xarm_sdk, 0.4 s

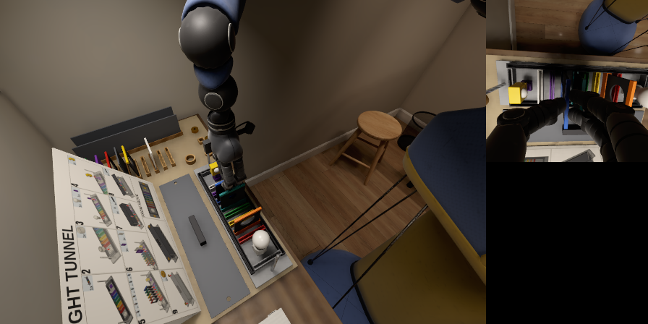R 540 -269 142, -2 8 -100, -37 93 8, 0, tips 0 -12 176, 15 11 178, -15 11 178. Base. Camera 549 94 663, -9 -62 -78, -99 13 1
arm.set_servo_cartesian([540.3, -268.9, 142.4, 175.2, 0.7, -158.3])
arm.set_gripper_position(1)
arm.move_thumb(0.0, -11.5, 176.2)
arm.move_index(15.2, 11.0, 178.0)
arm.move_middle(-15.2, 11.2, 177.9)
base.move(0.0, 0.0, 0.0)

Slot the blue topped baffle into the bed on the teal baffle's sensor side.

arm.set_servo_cartesian([540.3, -268.9, 132.6, 175.2, 0.7, -158.3])
arm.set_gripper_position(0)
arm.move_thumb(0.0, 6.5, 167.2)
arm.move_index(15.2, -2.8, 172.0)
arm.move_middle(-15.2, -3.1, 171.5)
base.move(0.1, 0.0, 0.0)
